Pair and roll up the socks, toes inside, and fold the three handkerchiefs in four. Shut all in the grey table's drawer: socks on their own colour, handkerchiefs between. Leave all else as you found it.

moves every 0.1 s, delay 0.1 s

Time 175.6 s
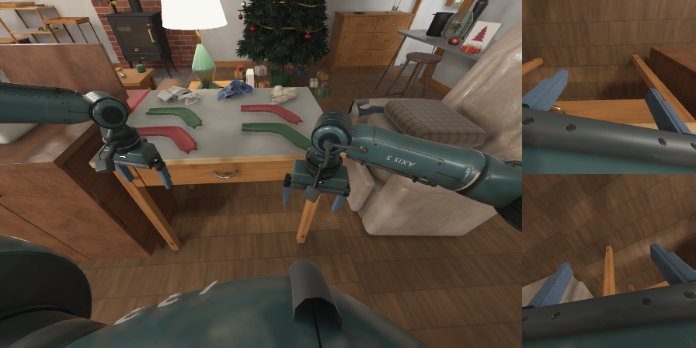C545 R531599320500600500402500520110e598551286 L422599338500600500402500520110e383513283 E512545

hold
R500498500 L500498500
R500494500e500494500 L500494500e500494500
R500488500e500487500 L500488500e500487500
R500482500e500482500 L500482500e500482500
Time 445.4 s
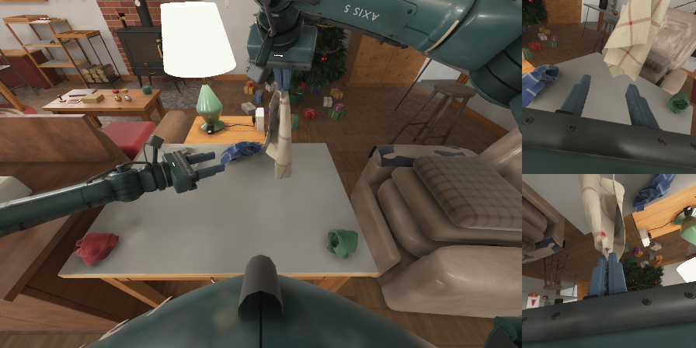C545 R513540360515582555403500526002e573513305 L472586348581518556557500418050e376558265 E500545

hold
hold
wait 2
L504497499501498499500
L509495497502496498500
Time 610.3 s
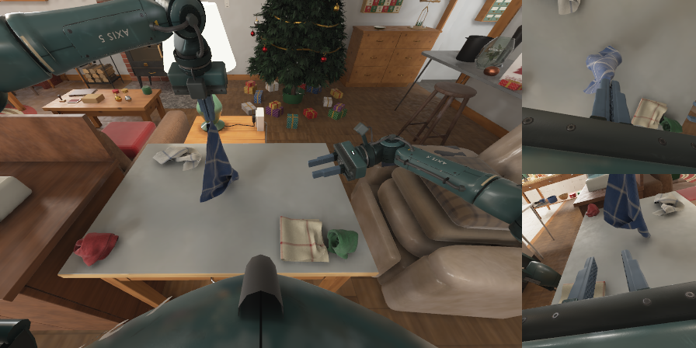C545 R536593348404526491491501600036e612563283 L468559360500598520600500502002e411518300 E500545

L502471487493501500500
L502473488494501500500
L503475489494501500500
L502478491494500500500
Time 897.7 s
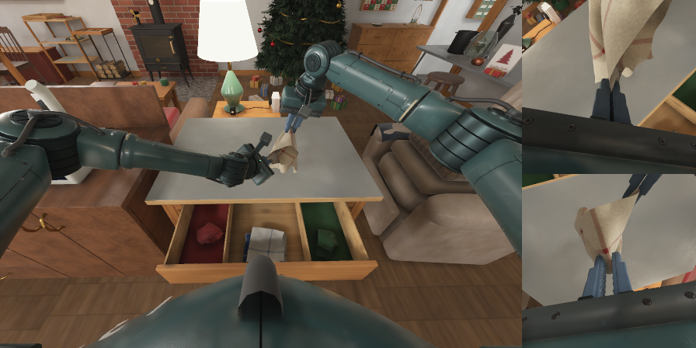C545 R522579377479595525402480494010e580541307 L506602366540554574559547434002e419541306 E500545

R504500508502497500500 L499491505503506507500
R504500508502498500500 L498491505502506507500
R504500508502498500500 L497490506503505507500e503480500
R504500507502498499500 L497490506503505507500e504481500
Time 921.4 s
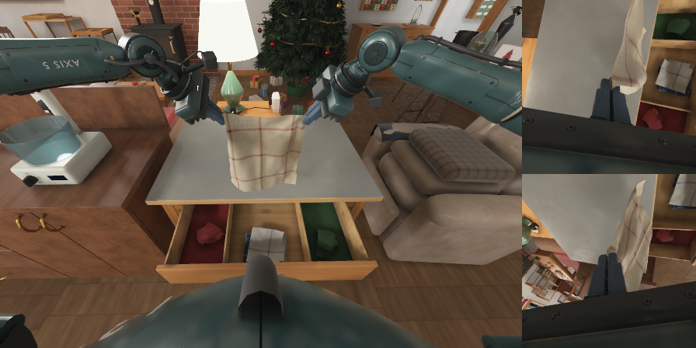C545 R529564365459583537501542409002e606533294 L476565363548579537501542409002e396516290 E500545

R501506501499502495500 L496507501498495513500
R501507501499502495500 L496507500498495514500
R502507501498502495500 L496507500498494514500
R502507501498502495500e494495504 L496508501498494514500
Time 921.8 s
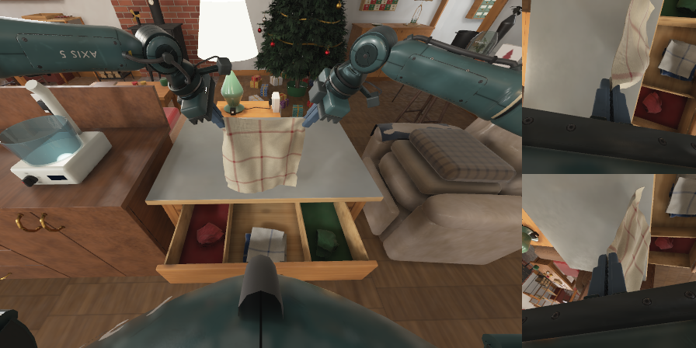C545 R530567365466586537502539408002e603532296 L475568363530588537500539408002e403509293 E500545

R501506501498502495500e493493504 L496508501498494514500
R501507501498502495500 L495507501498494513500
R501506501498502495500 L496506501498495512500
R500505501499501496500 L497505501498496510500
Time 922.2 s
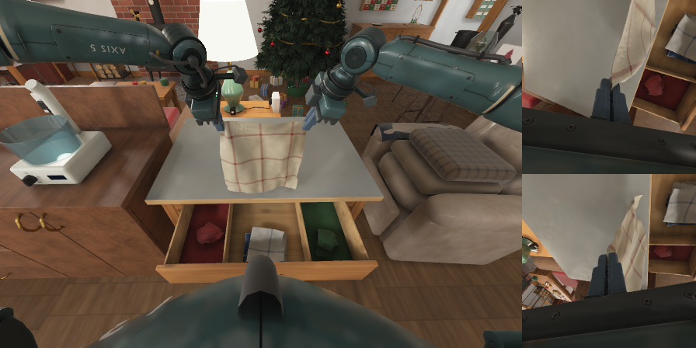C545 R530569366473590535501536407002e600530297 L472571364508593537501537407002e413504296 E500545

R501505500499501497500 L498505500498497508500
R501504500499501498500 L498504500499498507500
hold
L500500500500499501500
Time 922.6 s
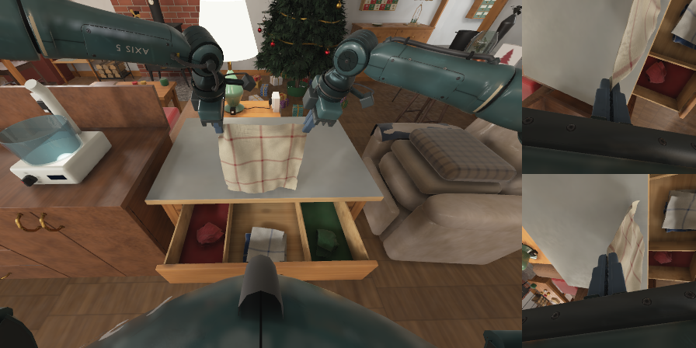C545 R530571366478592534501535406002e598529298 L471573364493594534501534406002e420503298 E500545

hold
L500500500
hold
hold
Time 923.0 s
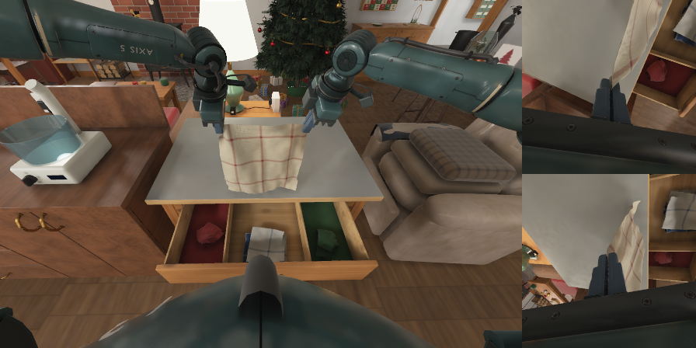C545 R530571366478592534501535406002e598529298 L471573364492594534502535406002e420503298 E500545

hold
R500503500 L500503500
R500506501 L500506501
R500509502 L499508502
R500509502 L499509502
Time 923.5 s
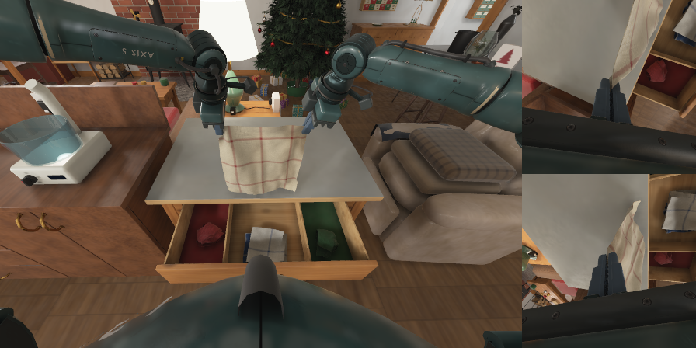C545 R530573367478592534501535406002e598530299 L471575364492594534502534406002e420504298 E500545

R501509502 L500509502
R501509502 L500509502
R500509504 L500508504
R499508505 L500508505
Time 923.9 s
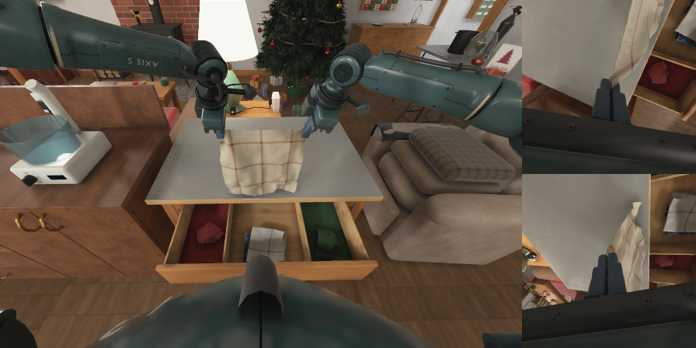C545 R531577368478592534501535406002e598532299 L471579366492594534502534406002e421506300 E500545

R500507507 L500507507
R501507509 L500507510
R500507511 L500507511e506504504
R499507511501500500500 L500507511501500500500
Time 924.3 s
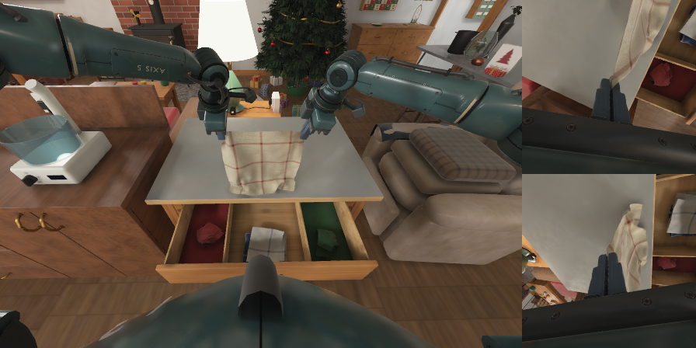C545 R531580371478592533501535406002e597534300 L471582369492594534502534406002e422508301 E500545

R500507511 L499507511
R500508511501500500500 L499508511501500500500
R500509511501500500500 L500509511502500500500
R500510511502500500500 L500510511
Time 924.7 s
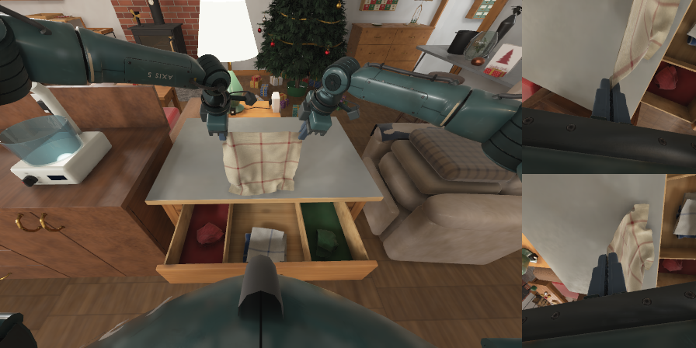C545 R530584376478591535501536407002e594536302 L471585374492593536502536407002e424511303 E500545

R500511511502500500500 L500511511502500500500
R500512511502500499500 L500511511502500500500
R499512511503500500500 L499512511503500500500
R500512511503500500500 L499512511503501500500
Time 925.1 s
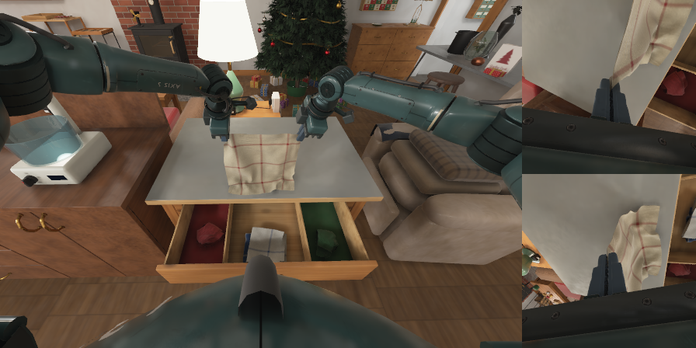C545 R530589381479590537501539408002e591538303 L471590379492592538502539408002e427515305 E500545

R500512511503500500500 L500511512503501500500
R499512511503499500500 L500512511503500500500
R500512511 L500512511
R500512511502500500500 L500512511502500500500
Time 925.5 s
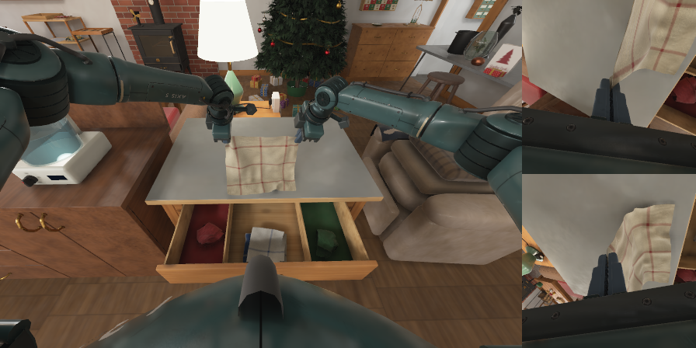C545 R530594386478589541502542409002e589542304 L471595383493590542501542409002e429519306 E500545

R500512512503500500500 L500513512503500500500
R500513513504500500500 L500514512503500500500e502518503
R500514512503500500500 L499513513503500500500
R499514512503500500500 L499513513503500500500
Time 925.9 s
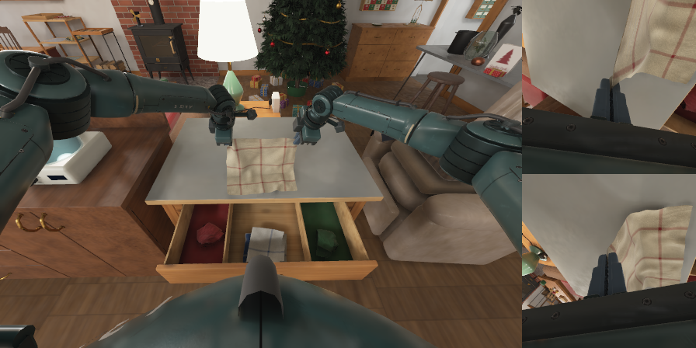C545 R530600391478587545501546411002e585545305 L471601389493589545501546411002e431525308 E500545

R500512512503500500500 L500513512503500500500
R500512511503500500500e490504504 L500513511503500500500
R500511511 L500511511503500500500
R500509509502500500500 L500509509502500501500
